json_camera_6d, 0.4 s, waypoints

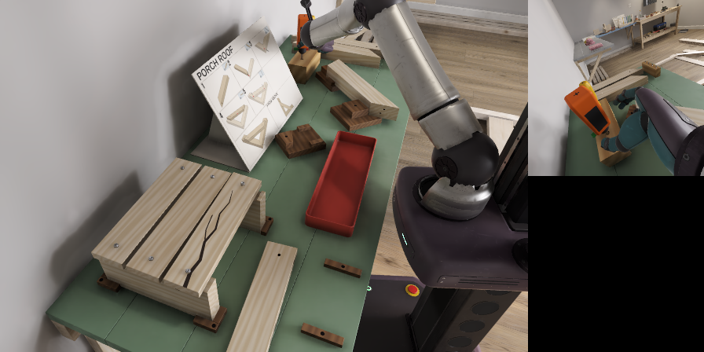R 162 -461 1356, -37 -1 93, 88 -32 35, 70, tips 15 5 125, 24 89 125, 6 89 126, -10 40 66, -21 39 59. Base. Camera 721, 0 -74 -67
{"arm": {"position": [0.162, -0.461, 1.356], "rotation": [-0.291, -0.948, -0.128, 0.883, -0.318, 0.346], "gripper": 0.070, "thumb": [0.015, 0.005, 0.125], "index": [0.024, 0.089, 0.125], "middle": [0.006, 0.089, 0.126], "ring": [-0.010, 0.040, 0.066], "little": [-0.021, 0.039, 0.059]}, "base": [0.000, 0.000, 0.000]}

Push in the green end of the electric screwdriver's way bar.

{"arm": {"position": [0.146, -0.457, 1.369], "rotation": [-0.136, -0.981, -0.140, 0.970, -0.161, 0.183], "gripper": 0.070, "thumb": [0.015, 0.004, 0.125], "index": [0.024, 0.089, 0.125], "middle": [0.006, 0.089, 0.126], "ring": [-0.010, 0.040, 0.066], "little": [-0.021, 0.039, 0.059]}, "base": [0.000, 0.000, 0.000]}
